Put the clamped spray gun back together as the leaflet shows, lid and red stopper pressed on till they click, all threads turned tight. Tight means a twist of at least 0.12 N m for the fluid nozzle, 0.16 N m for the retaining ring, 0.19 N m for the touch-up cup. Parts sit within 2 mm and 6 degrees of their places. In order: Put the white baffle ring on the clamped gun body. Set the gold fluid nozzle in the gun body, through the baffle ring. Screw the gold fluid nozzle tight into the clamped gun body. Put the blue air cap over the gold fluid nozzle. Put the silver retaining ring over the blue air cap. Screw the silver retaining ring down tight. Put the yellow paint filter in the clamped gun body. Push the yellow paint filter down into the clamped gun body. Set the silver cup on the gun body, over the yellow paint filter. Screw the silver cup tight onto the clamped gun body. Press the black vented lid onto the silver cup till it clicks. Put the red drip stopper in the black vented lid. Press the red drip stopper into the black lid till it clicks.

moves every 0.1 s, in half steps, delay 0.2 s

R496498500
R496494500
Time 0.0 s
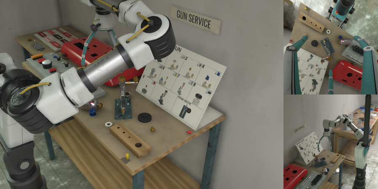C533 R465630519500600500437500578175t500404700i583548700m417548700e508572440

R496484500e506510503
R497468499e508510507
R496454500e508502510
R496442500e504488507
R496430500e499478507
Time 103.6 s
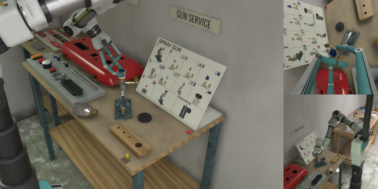C533 R479655546555583496417556510060t500553654i524513699m475515699e478546482

hold
R497502499
R497506499
R497508499
R498506501
R496504502
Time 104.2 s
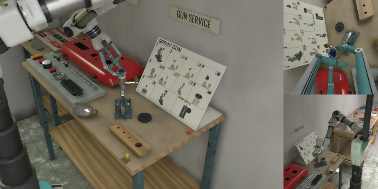C533 R479656546555583496417555510060t500553654i524513699m475515699e478546482

hold
hold
hold
Ri509505500m491505500
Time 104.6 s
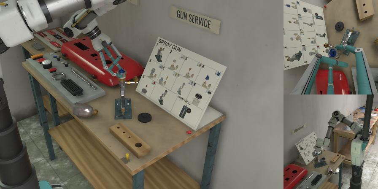C533 R479656546555583496417556510059t500553654i524513699m476513699e478547482

Ri515508500m485507500
Ri516508500m485506499
Ri507504500m493503500
R497498499i497499500m503500501
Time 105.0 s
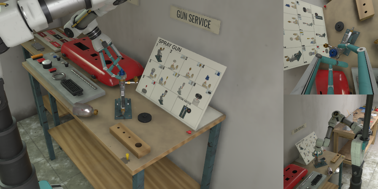C533 R479657546555583496417555510076t500553654i535519699m465519699e478547482

Ri494498500m506498501
Ri495498500
hold
Rm501500500
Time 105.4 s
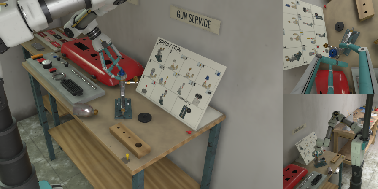C533 R479657546555583496417556510075t500553654i534520699m466519699e478547482

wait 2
R475478500
R455460502496494502500
R448454501481464515500
R459462500463430528500
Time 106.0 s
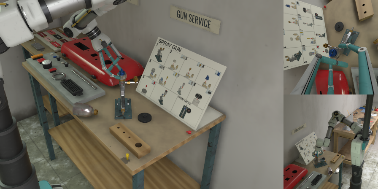C533 R478655546555583496417555510074t500553654i533519699m467519699e478547482

R481476499451402539500
R499488498449388544500e515476437
R511494499454380546500e518488433
R517498502461378545500
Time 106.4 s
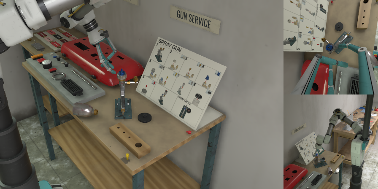C533 R472650546544590497414541468074t500553654i533519699m467519699e478541479

R522500502469376542500
R523502501478374542500
R526504502484378541500e522530449
R529506502491388537500
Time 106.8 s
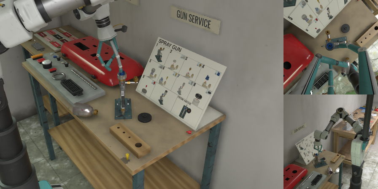C533 R473651546521598499449510414074t500553654i533519699m467519699e481540469

R524506503497412527500
R514504501500446516500
hold
hold
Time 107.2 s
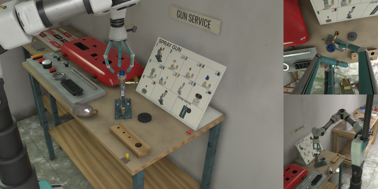C533 R477652547502600500505500400074t500553654i533519699m467519699e484545462

hold
hold
R498484501
R498472501
R496472502
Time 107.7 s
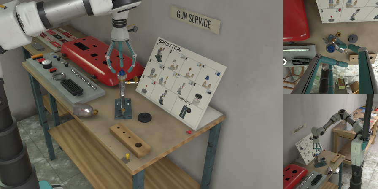C533 R477652547500600500511500401074t500553654i533519699m467519699e484547461

R496482500
hold
hold
hold
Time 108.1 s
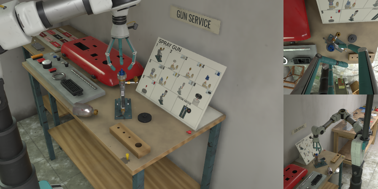C533 R477649547500600500511500401074t500553654i533519699m467519699e484545460

Rt500443540i489494500m511494500
Rt500429542i494497500m506497500
Rt500432531i498499500m502499500
Rt500464509
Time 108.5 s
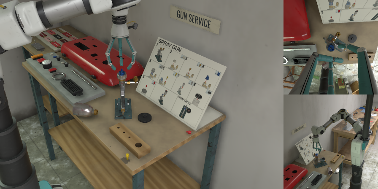C533 R477649547500600500511500401044t500521683i528516700m472516699e484545460

hold
hold
Rt500498500
hold
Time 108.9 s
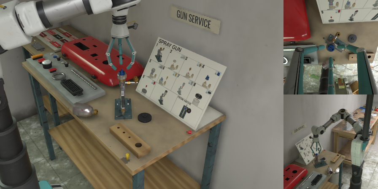C533 R477649547500600500511500401053t500468700i528517700m471517699e484545460

R496508502
R496526502e502512508
R496542502e503522514
R498552501e504524511
R497548499
R497540499500500500500
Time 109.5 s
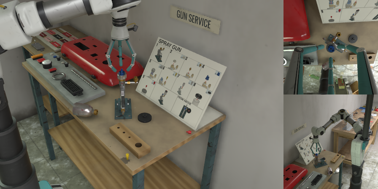C533 R477652547500600500511500401053t500467700i529517700m471517699e484546461

R497526499
hold
hold
hold
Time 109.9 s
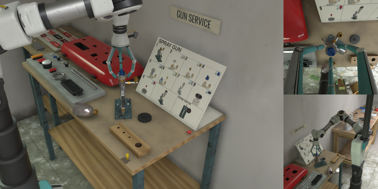C533 R477660547500600500511500401053t500467700i529517700m471517699e485550463

R496498500
hold
Rt500503500i498498500m502498500
Rt500509500i493496500m507496500
Rt500503500i499499500m501499500
Rt500506498i492496498m507496498
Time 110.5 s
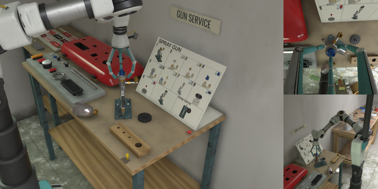C533 R477660547500600500511500401053t500468700i528516700m472516699e485550463

Rt500512497i485491496m515491496
Rt500518495i477487493m523487493
Rm520489494
hold
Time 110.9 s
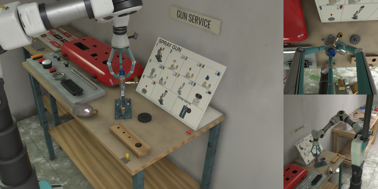C533 R477660547500600500511500401038t500475699i522513699m478512698e485550463

R496498500500508500500
R497498499500548500500i480487493
R497498499500596500500e499498503
R497498499499634498500
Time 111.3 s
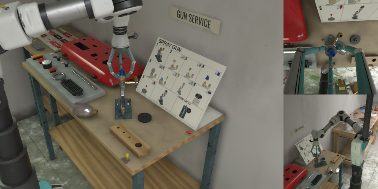C533 R477660547500600500510500401036t500476698i522513699m479512698e485550463

R497498499499652498500i478490493m517489494e496486505
R497500499499658498500
R497498499500658500500e496486505
R496498497500658500500
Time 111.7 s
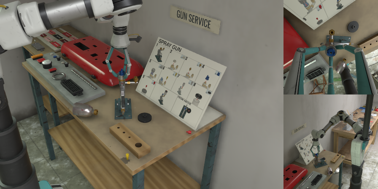C533 R477660547500600500451500413036t500476698i523512699m480512698e485549464

R496498497500658500500e495482503
R496498497499660498500
R495498498499660498500e493484508
R495498498499660498500
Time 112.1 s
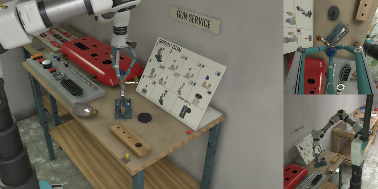C533 R477660547500600500402500482036t500476698i522512699m479512698e484547464

R495498498500658500500e503506496
R495498498500658500500
R495498498500660500500
R493498499500660500500i480489493m519489494
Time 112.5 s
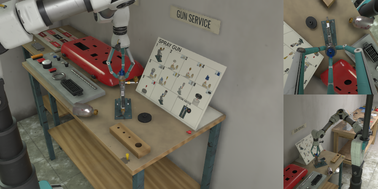C533 R477661547500600500424500565036t500476698i521512699m479512699e483545466

R494498501500660500500e497492506
R494498501500658500500e499498503
R494498501499658498500e504510498
R494498501499658498500
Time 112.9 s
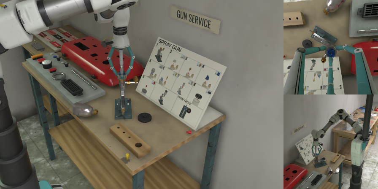C533 R477661546500600500503500600036t500476698i521513699m479512699e483545465

R494498501500660500500e501502497
R495498503502660499500
R495498503502660499500
R496498502500658500500e504512495
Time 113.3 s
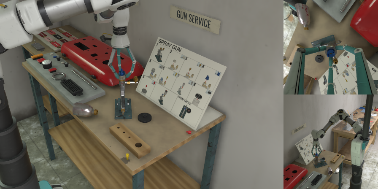C533 R477661546500600500579500562036t500477698i521513699m479512699e483545465

R496498502500658500500
R496498502500658500500t500514496i480487493m520488493
R496498502499652498500
R496498502500610500500e497494504
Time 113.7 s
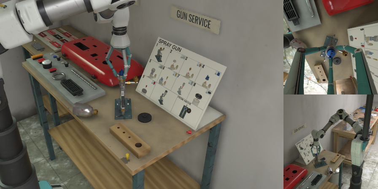C533 R477661547500600500598500478036t500477698i521513699m479512699e483545466

R496498502500562500500
hold
hold
Ri479489493m519487493
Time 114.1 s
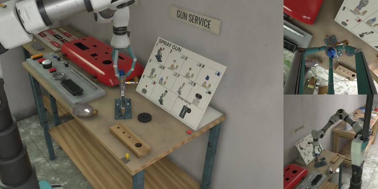C533 R477661547500600500562500422036t500477698i522512699m479513699e483544466

hold
Rt500507498i489494497m510493497
R497498499502498499500t500499500i500499500m501500500
R497498499500496500500i501500500m499501500
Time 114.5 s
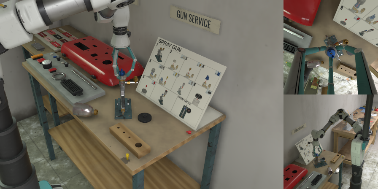C533 R477661547500600500560500420036t500477698i522513699m479513699e483544466

R497498499500494500500t500499500i501500500m499501500
R498498501500470500500t500498500i501500500m498501500
R498498501500428500500t500498500i502501500m498501500
R497498499500388500500t500497500i503502500m497501500e507516492
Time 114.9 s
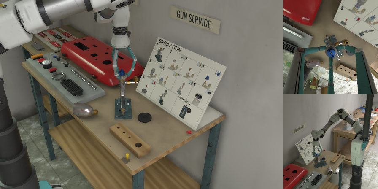C533 R477661547500600500561500421040t500475698i524514699m478514699e483544466

R497498499500364500500i502501500
R496498500500356500500t500497500i501501500m498501500e505514493
R496498500500354500500t500497501m498501500
R497496499500354500500i501501500
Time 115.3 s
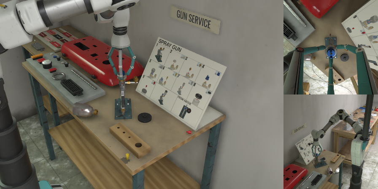C533 R477661547500600500592500460046t500472699i527515699m475515699e484546465

R497496499500352500500e506514490
R497498499500352500500
R498498501500352500500e503508494
R496498502500352500500
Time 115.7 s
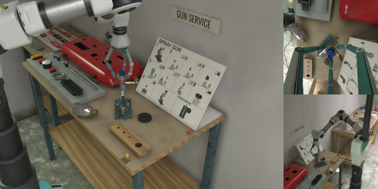C533 R477661547500600500592500539050t500469699i527516699m473516699e484549464

R498496501500352500500
R497498499500352500500e504516495
R497498499500352500500
R496498500500352500500e503510496
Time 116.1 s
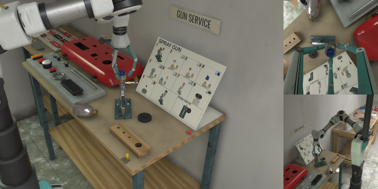C533 R477661547500600500533500594051t500469699i528516699m473516699e485550463

R496496500500352500500
R497498499500352500500e502508499
R497498499499354498500
R498498501499354498500
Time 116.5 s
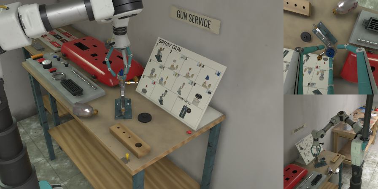C533 R477661547500600500453500588051t500469699i528516699m473516699e486552462

R496498502500352500500e503510496
R496498502500352500500
R497498499500352500500
R497498499500376500500e503510496
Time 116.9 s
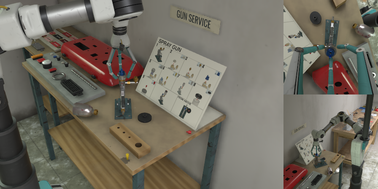C533 R477661547500600500404500526051t500469699i528516699m473516699e486554462

R497498499500420500500
hold
hold
hold
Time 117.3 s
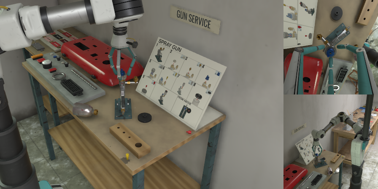C533 R477661547500600500410500457051t500469699i528516699m473516699e486555461

hold
Rt500503500i498499500m501499500
Rt500508500i493496500m506496500
Rt500501500i499499500m501499500
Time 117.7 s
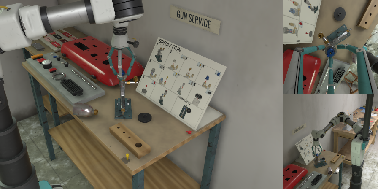C533 R477661547500600500412500452051t500469699i527516699m473516699e486555461

Rt500505499i493496499m507496499
Rt500512497i486492496m514492496
Rt500518495i478487493m521488493
R496496500499508498500
